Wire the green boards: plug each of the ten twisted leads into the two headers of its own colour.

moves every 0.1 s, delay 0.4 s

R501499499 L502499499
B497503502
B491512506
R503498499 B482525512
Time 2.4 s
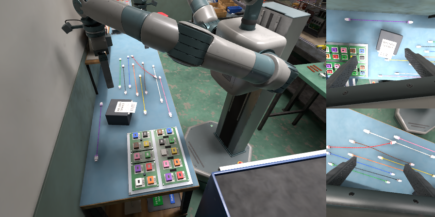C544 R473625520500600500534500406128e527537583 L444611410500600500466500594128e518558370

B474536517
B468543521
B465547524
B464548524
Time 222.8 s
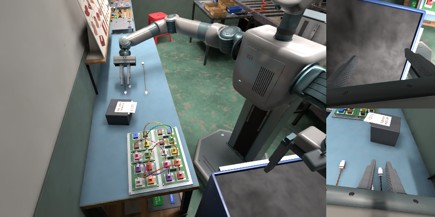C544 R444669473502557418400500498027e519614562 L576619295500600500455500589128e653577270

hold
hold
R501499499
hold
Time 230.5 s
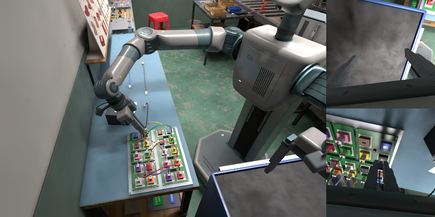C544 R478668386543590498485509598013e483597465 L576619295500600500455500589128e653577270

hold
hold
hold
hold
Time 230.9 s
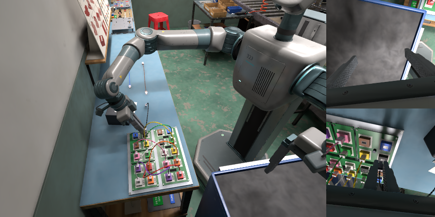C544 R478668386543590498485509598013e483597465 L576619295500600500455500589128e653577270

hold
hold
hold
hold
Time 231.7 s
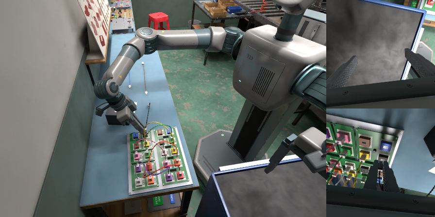C544 R478668386543590498485509598013e483597465 L576619295500600500455500589128e653577270

hold
hold
hold
hold
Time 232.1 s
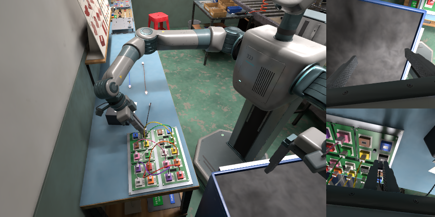C544 R478668386543590498485509598013e483597465 L576619295500600500455500589128e653577270

hold
hold
hold
hold
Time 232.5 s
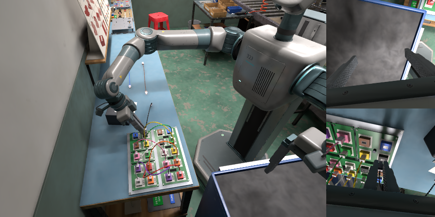C544 R478668386543590498485509598013e483597465 L576619295500600500455500589128e653577270

hold
hold
hold
hold
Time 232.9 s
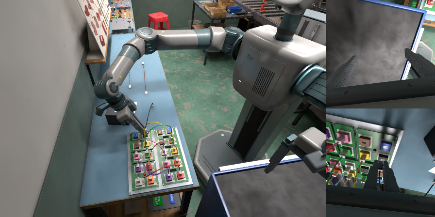C544 R478668386543590498485509598013e483597465 L576619295500600500455500589128e653577270

hold
hold
hold
hold
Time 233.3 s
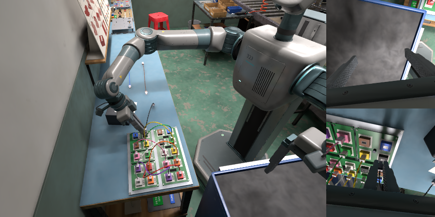C544 R478668386543590498485509598013e483597465 L576619295500600500455500589128e653577270

hold
R500502502
R500505503501501500500
R500507503
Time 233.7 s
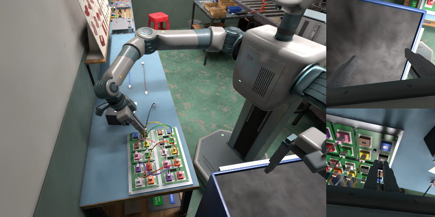C544 R478668386543590498485509598013e483597465 L576619295500600500455500589128e653577270

R501507503
R502505505
R503503507
R502503507503500496500
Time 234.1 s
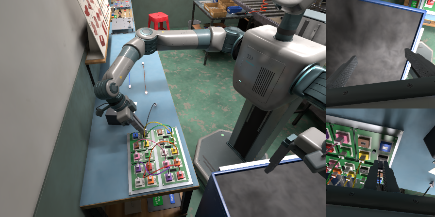C544 R477670386543590499485509599013e483598465 L576619295500600500455500589128e653577270

R501503505507500492500
R501502504510499488500
R501503503510499488500
R502504503507499492500
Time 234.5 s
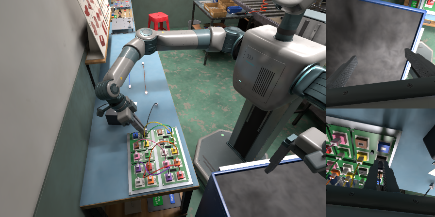C544 R478671387544590498486509599013e482598466 L576619295500600500455500589128e653577270

R503506502
R503507502
R502507502
hold
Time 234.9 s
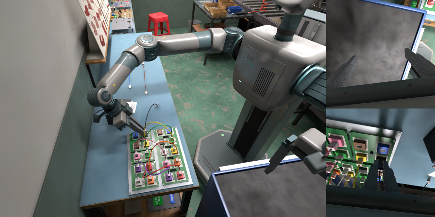C544 R477671386555583506486501599013e484603455 L576619294500600500455500589128e653577270

R502506502
R502504502501500500500
hold
hold
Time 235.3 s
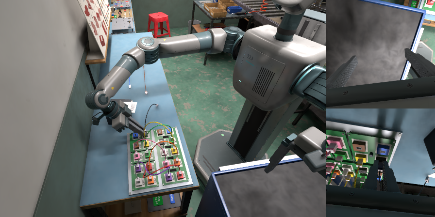C544 R477672386556583507486500599013e485604453 L576619295500600500455500589128e653577270

R503507502
R503510502500500501500
R504512502
hold
R503508502
R502504502501499500500
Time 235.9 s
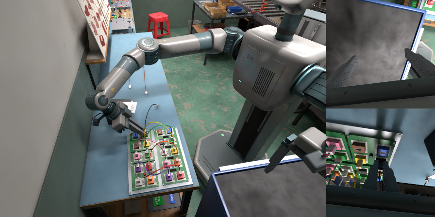C544 R477673386556582508486500599013e485604452 L576619295500600500455500589128e653577270

R501501502
R501499502500500499500
R501498502500500500500
hold
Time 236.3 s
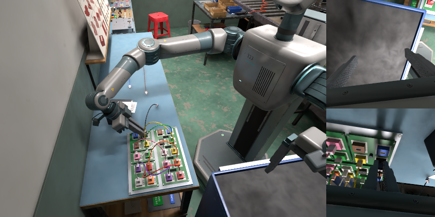C544 R477673386556582508486500599013e485604452 L576619295500600500455500589128e653577270

hold
hold
R501498502500500499511
hold
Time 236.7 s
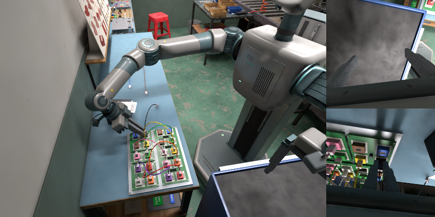C544 R477673386557582508486500599013e485604452 L576619295500600500455500589128e653577270

hold
R501499501500500500500
R499498501
R497494500
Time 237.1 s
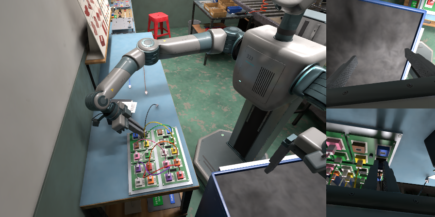C544 R477673387557582508486500599024e485604452 L576619295500600500455500589128e653577270

R494488501499499500503
R490481503497497500500
R488477507495493500500
R489476512491488501500
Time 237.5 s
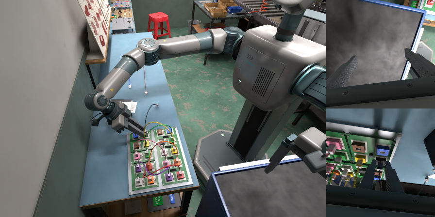C544 R477672387557582508486500599024e485604452 L576619295500600500455500589128e653577270

R491476516488484501500
R493477519486482501500
R495479520486481500500e496489521
R496480520485481500500e495489521
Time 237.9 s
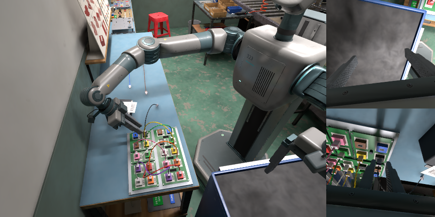C544 R473666388556582508479505598027e485601452 L576619295500600500455500589128e653577270

R496480520485481500500
R496480520485481500500
R499482524485481500500
R503486530485480500500
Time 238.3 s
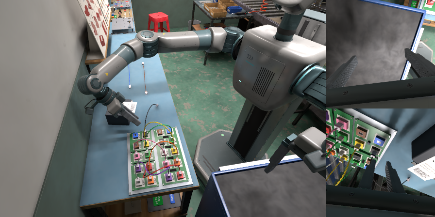C544 R471658394554584506459520589027e484596460 L576619295500600500455500589128e653577270

R511492538485480500500
R519497547485480500500
R525501553485481500500
R528504556485481500500
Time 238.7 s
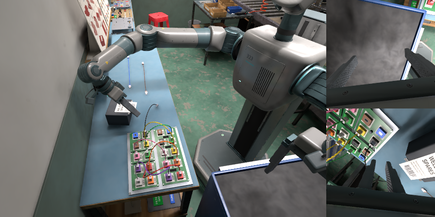C544 R470652401552585503440534572027e482594471 L576619295500600500455500589128e653577270

R528505556485481500500
R526506552485481500500
R522508545485481500500
R516510536486481499500e510510539
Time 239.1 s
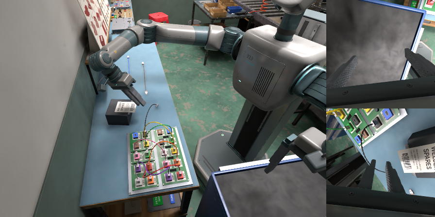C544 R478652418550586500425544549027e483596494 L576619295500600500455500589128e653577270

R511511528486480499500e509512531
R508512523486480499500e508513525
R506513520485480500500e508515523
R505514519485481500500e508513521
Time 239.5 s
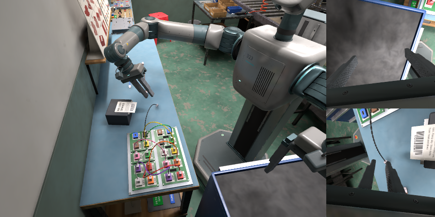C544 R485655433550587495416550523027e487600514 L576619295500600500455500589128e653577270

R505513519485481500500
R506513519486481500500
R506515517487482501500
R507518514489485501500
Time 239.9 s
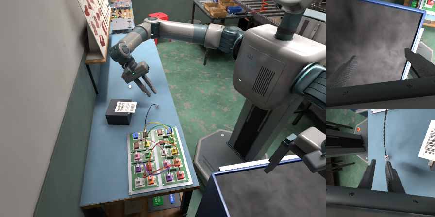C544 R488660441551586492414551494027e490604523 L576619295500600500455500589128e653577270

R507520510492489500500
R506519506495494500500
R505514503
hold
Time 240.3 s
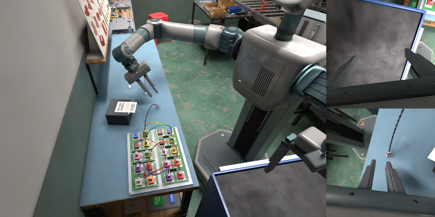C544 R490665446552585490418547468027e493608529 L576619295500600500455500589128e653577270

R502502500
hold
hold
hold
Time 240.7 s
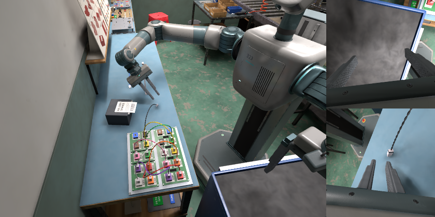C544 R491670448553584489420545462027e494611531 L576619295500600500455500589128e653577270

hold
R501499499
hold
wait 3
R501497500500502502500
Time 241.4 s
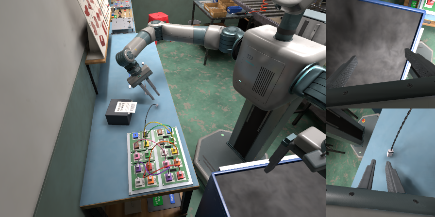C544 R491671447553584489420545462027e494611531 L576619295500600500455500589128e653577270

R501494498501504504500
R502490496503509507500
R502486493505513510500
R502483490505516513500
R500481488506517514500
